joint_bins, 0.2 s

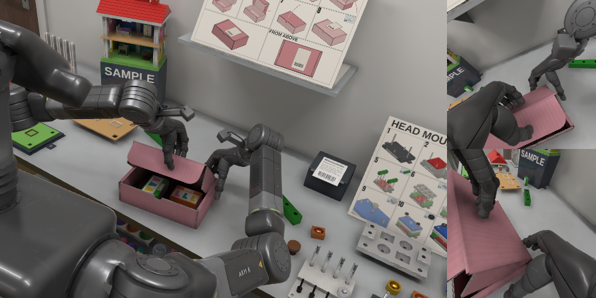R joints 64 19 -35 65 70 -87 -8, 584 -97 63, -37 20 -90, 71 69 -14, 96, tips 15 -10 124, 21 102 126, 4 103 126, -13 104 121, -28 102 104. L joints 87 19 -72 103 51 -92 85, 512 -24 164, -4 -22 -97, -100 -7 6, 47, tips 16 -17 124, 21 -77 125, 4 -79 125, -12 -79 122, -27 -81 109. Torso joints 224. Base. Camera -232 -383 793, 78 25 -58, 39 -91 13

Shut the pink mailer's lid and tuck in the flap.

128 128 128 127 128 128 128 255 128 128 128 128 128 128 128 128 128 128 128 128 128 128 128 123 132 113 151 88 130 146 103 128 126 128 128 129 128 128 130 128 128 128 128 128 130 128 128 128 128 128
